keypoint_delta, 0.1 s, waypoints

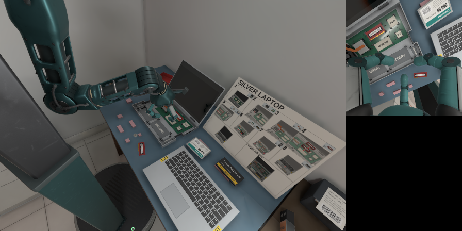R 9 501 472, 18 98 -2, -37 5 -93, 46, tips 0 -32 137, 27 16 136, -27 16 137. Base. Camera 1419, 6 72 69, 100 -8 0

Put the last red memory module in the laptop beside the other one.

R447551441506507457464492472t500500501i500499500m500499500 B500500500
